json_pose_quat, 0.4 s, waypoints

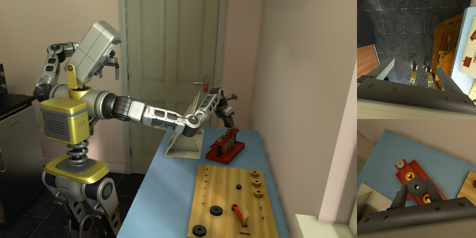R 545 -573 1044, 40 -29 -87, -58 -81 0, 46. L 497 179 1227, 0 0 -100, 0 -100 0, 110. Base. Camera -961 -894 1626, 87 36 -35, 39 -92 3
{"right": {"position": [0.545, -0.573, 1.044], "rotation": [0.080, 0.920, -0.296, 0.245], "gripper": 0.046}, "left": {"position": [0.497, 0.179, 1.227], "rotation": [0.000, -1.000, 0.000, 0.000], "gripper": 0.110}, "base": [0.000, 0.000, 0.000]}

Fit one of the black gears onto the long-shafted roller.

{"right": {"position": [0.543, -0.571, 1.037], "gripper": 0.036}}
